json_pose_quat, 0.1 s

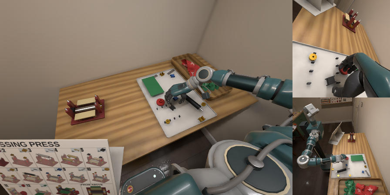R 395 -330 875, 0 0 -100, 45 90 0, 50, tips 15 15 124, 21 79 126, 4 80 125, -12 80 122, -28 81 110. Base. Head -23 52. Camera 121 -35 1391, 57 -24 -79, -39 -92 0
{"arm": {"position": [0.395, -0.330, 0.875], "rotation": [0.002, -0.229, -0.973, 0.001], "gripper": 0.050, "thumb": [0.015, 0.015, 0.124], "index": [0.021, 0.079, 0.126], "middle": [0.004, 0.080, 0.125], "ring": [-0.012, 0.080, 0.122], "little": [-0.028, 0.081, 0.110]}, "base": [0.000, 0.000, 0.000], "head": [-0.399, 0.906]}

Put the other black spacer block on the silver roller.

{"arm": {"rotation": [0.001, -0.388, -0.922, 0.001], "thumb": [0.015, 0.014, 0.124], "little": [-0.028, 0.081, 0.109]}}
